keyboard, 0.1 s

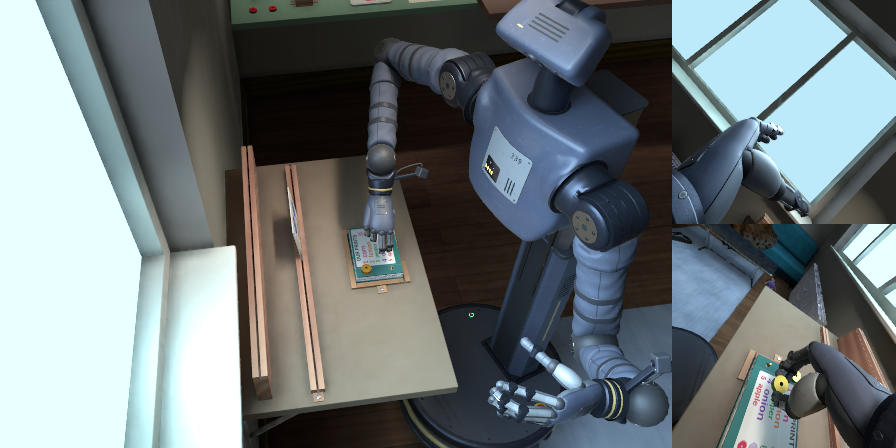R 103 1232 1010, 0 100 0, -4 0 -100, 19, tips 15 30 124, 24 64 125, 7 63 125, -10 43 55, -22 42 50. L 262 869 463, -81 -13 58, 54 26 80, 96, tips 15 12 123, 21 -106 124, 4 -106 125, -13 -107 122, -28 -104 102. Camera 1313, -1 75 66, 100 2 0

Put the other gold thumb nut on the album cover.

R> d5 s12 q3 x15
